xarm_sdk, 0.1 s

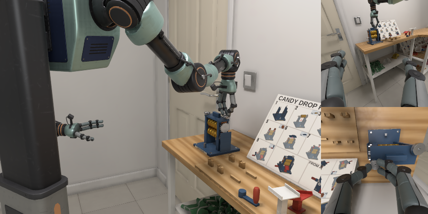R 616 -330 1035, 1 0 -100, 56 83 0, 10, tips 0 -15 145, 12 12 146, -12 14 146. L 373 226 931, 44 -90 -2, -88 -43 -19, 126, tips 0 75 145, 12 -74 147, -12 -74 147. Base. Camera -523 -693 1339, 83 51 -23, 52 -85 -2
right.set_servo_cartesian([615.7, -330.2, 1034.5, 179.8, 0.3, 145.6])
right.set_gripper_position(69)
right.move_thumb(0.0, -14.5, 145.3)
right.move_index(11.5, 12.1, 146.1)
right.move_middle(-11.5, 13.7, 146.3)
left.set_servo_cartesian([372.9, 226.3, 930.9, -94.9, -78.8, -149.2])
left.set_gripper_position(850)
left.move_thumb(0.0, 75.2, 145.4)
left.move_index(11.5, -74.1, 146.5)
left.move_middle(-11.5, -74.1, 146.5)
base.move(0.0, 0.0, 0.0)

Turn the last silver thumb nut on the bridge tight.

right.set_servo_cartesian([614.4, -330.4, 1030.6, 180.1, 0.2, 118.5])
right.set_gripper_position(75)
right.move_thumb(0.0, -14.3, 145.1)
right.move_index(11.5, 14.1, 147.2)
right.move_middle(-11.5, 13.5, 146.7)
left.set_servo_cartesian([373.2, 226.0, 930.9, -95.2, -78.8, -148.8])
